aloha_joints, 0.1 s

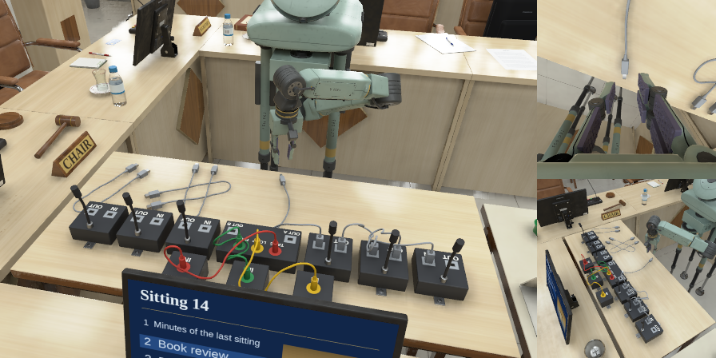R joints -69 115 63 113 48 104 -80, 569 8 110, -12 -6 -99, 40 -91 0, 32. Torso joints 450. Base. Camera 1649 161 827, -79 -14 -60, -19 98 1
[-1.197, 2.005, 1.093, 1.969, 0.841, 1.815, -1.395, 0.26, 0.450, 0.000, 0.000, 0.000]

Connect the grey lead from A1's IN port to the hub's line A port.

[-1.171, 1.974, 1.140, 1.931, 0.816, 1.839, -1.362, 0.23, 0.450, 0.000, 0.000, 0.000]
